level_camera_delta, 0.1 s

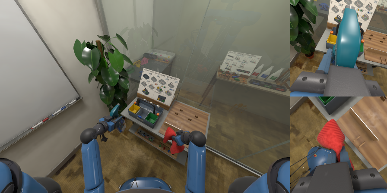R 210 682 276, -21 90 38, 88 0 48, 13. L -190 579 377, 38 48 79, 90 0 -43, 38. Base. Camera 936, 0 71 71, 100 0 0

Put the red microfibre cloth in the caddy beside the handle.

R501500500500500500491 L501499499500500500490 B508509492
